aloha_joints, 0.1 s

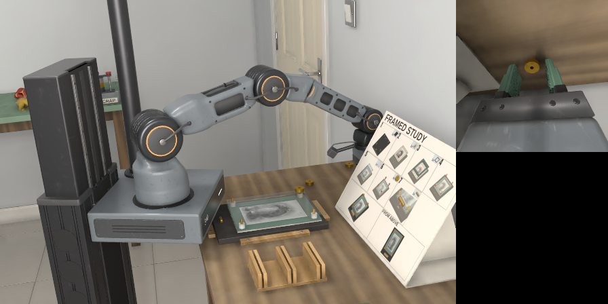R joints -32 69 53 0 59 12, 580 320 31, 0 0 -100, -34 94 0, 46. Torso joints 539. Base. Camera 526 -1324 711, -20 92 -33, 98 19 -8
[-0.554, 1.199, 0.918, -0.005, 1.025, 0.210, 0.49, 0.539, 0.000, 0.000, 0.000]

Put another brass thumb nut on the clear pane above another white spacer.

[-0.554, 1.236, 0.901, -0.005, 1.004, 0.210, 0.49, 0.539, 0.000, 0.000, 0.000]
